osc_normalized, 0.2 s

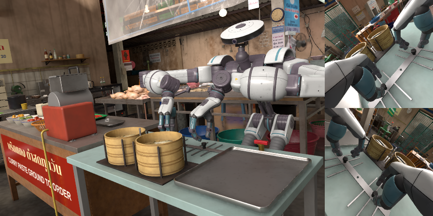R 700 -130 66, -1 1 -100, 94 33 -1, 34, tips 21 31 153, 30 85 154, 5 85 154. L 705 71 66, 0 0 -100, -94 33 0, 33, tips 22 -32 153, 30 -84 154, 6 -86 154. Base. Camera 1598 749 379, -69 -71 -15, -70 71 -11

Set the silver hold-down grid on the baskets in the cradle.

[0.002, 0.004, -0.007, -0.004, 0.000, 0.013, 0.43, 0.000, 0.000, 0.000, 0.000, 0.000, 0.000, 0.000, 0.000, 0.000, -0.002, 0.000, -0.011, 0.001, -0.001, -0.019, 0.43, 0.000, 0.022, 0.005, 0.002, -0.021, -0.002, 0.000, 0.000, 0.000, 0.000, 0.000, 0.000]
